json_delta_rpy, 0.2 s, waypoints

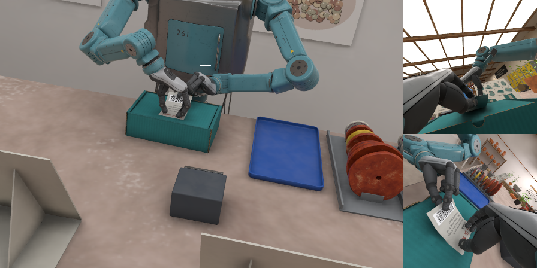R 525 1 95, 1 2 -100, 7 100 2, 29, tips 15 25 124, 21 69 126, 4 69 125. L 441 10 109, 70 -59 -39, -55 -11 -83, 0, tips 15 -41 123, 17 -52 125, 6 -45 63. Base. Camera 1772 187 747, -87 -6 -50, -14 98 12

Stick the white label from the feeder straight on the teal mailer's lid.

{"right": {"position": {"x": -0.3, "y": -0.6, "z": -6.6}, "rotation": {"roll": 0.2, "pitch": 0.2, "yaw": 0.0}, "grip": 0.32, "thumb": {"thumb_x": 0.1, "thumb_y": -1.4, "thumb_z": 0.2}, "index": {"index_x": 0.0, "index_y": -0.4, "index_z": -0.1}, "middle": {"middle_x": 0.0, "middle_y": 0.2, "middle_z": 0.1}}, "left": {"position": {"x": 2.7, "y": 1.2, "z": 2.0}, "thumb": {"thumb_x": 0.0, "thumb_y": 2.0, "thumb_z": 0.0}, "index": {"index_x": 0.0, "index_y": -2.0, "index_z": 0.0}, "middle": {"middle_x": 0.0, "middle_y": 0.0, "middle_z": -0.2}}, "base": {"forward": -0.2, "left": -0.2, "turn_left": 0.0}}
